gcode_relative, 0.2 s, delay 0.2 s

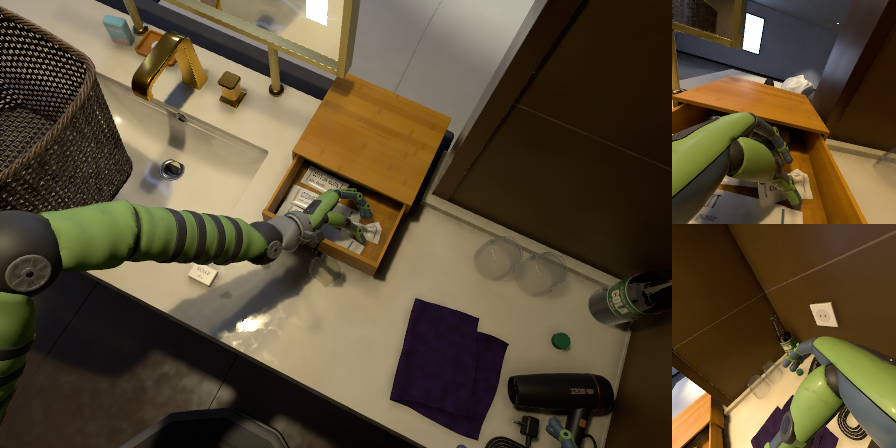R 497 -399 261, 66 52 -53, 61 -79 -2, 118, tips 15 -28 141, 23 110 144, 6 110 144. L 783 -70 37, 25 -70 -67, -96 -27 -9, 40, tips 15 -13 146, 23 -67 144, 6 -69 144. Camera 415 -125 962, 35 11 -93, 43 -90 6

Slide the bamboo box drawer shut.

T2 G91 G1 X-12.3 Y1.1 Z23.2 A0.0 B0.0 C3.0 S46.0
